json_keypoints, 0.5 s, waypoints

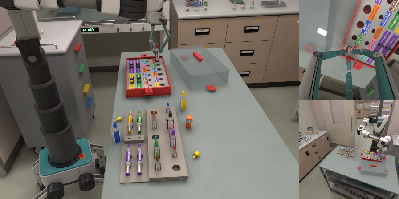R 579 -44 89, 0 0 -100, -92 38 0, 18, tips 0 -16 199, 13 7 199, -13 7 199. Base. Camera 151 -1183 629, 26 78 -57, 94 -34 -4
{"arm": {"points": [579.5, -44.6, 209.1, 596.5, -51.1, 89.0, 561.7, -36.8, 89.2], "thumb": [0.0, -16.0, 199.1], "index": [12.9, 7.4, 199.1], "middle": [-13.1, 6.9, 199.3]}, "base": [0.0, 0.0, 0.000]}

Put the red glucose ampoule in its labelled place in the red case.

{"arm": {"points": [576.8, -44.7, 188.0, 587.9, -49.0, 68.0, 566.4, -40.3, 67.9], "thumb": [0.0, -5.2, 195.7], "index": [-2.0, -1.8, 193.1], "middle": [2.2, -2.3, 193.3]}, "base": [0.0, 0.4, 0.000]}
